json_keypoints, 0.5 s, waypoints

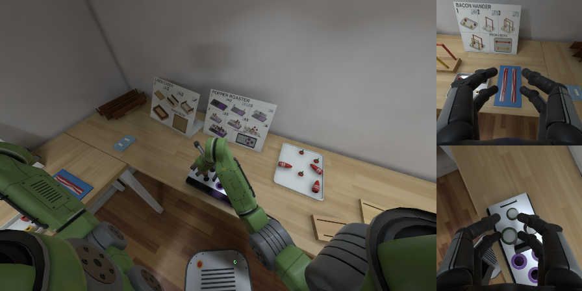R 486 55 149, 34 28 -90, 63 -77 0, 28, tips 19 -22 147, 18 21 147, -18 22 147, -18 -22 147. L 414 682 313, 35 74 -58, 91 -43 0, 40, tips 18 28 147, 18 -28 147, -18 -28 147, -18 28 147. Base. Camera 110 -2 741, 65 -3 -76, -5 -100 0
{"right": {"points": [445.9, 21.7, 257.2, 471.3, 73.3, 149.2, 501.4, 36.6, 149.2], "thumb": [18.7, -22.1, 146.9], "index": [18.4, 21.4, 146.8], "middle": [-18.4, 22.1, 146.5], "ring": [-18.4, -22.3, 146.8]}, "left": {"points": [372.0, 593.2, 382.4, 440.8, 669.2, 313.2, 386.8, 694.6, 313.2], "thumb": [18.4, 27.9, 146.9], "index": [18.4, -27.8, 146.7], "middle": [-18.4, -27.8, 146.7], "ring": [-18.4, 27.8, 146.7]}, "base": [0.0, 0.0, 0.000]}

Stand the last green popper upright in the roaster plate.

{"right": {"points": [439.0, 18.2, 224.1, 464.3, 69.8, 116.1, 494.6, 32.9, 116.1], "thumb": [18.7, -22.2, 147.0], "index": [18.4, 21.7, 146.9], "middle": [-18.4, 15.2, 145.5], "ring": [-18.4, -15.4, 144.9]}, "left": {"points": [372.1, 593.2, 382.2, 441.0, 669.3, 313.1, 386.7, 694.8, 313.1], "thumb": [18.4, 28.5, 146.9], "index": [18.4, -28.1, 146.8], "middle": [-18.4, -28.1, 146.8], "ring": [-18.4, 28.1, 146.8]}, "base": [-0.1, 0.0, 0.000]}
